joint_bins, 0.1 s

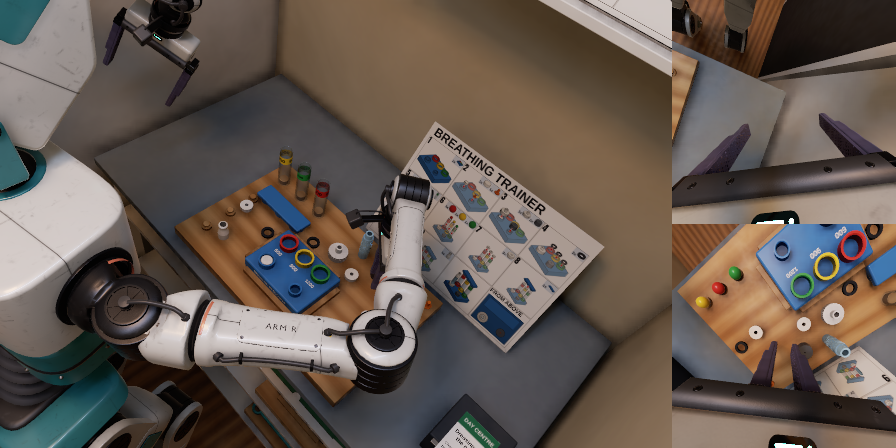R joints 100 66 -104 90 -85 85 -99, 473 -413 96, -1 1 -100, 84 54 0, 26. L joints 138 8 -137 82 -48 95 -116, 455 194 271, -12 44 -89, -30 84 45, 128. Torso joints 334. Base. Camera -121 -554 993, 57 25 -78, 55 -82 14

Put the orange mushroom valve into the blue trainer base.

125 125 129 109 129 128 112 51 128 128 128 128 128 128 128 255 128 128 128 128
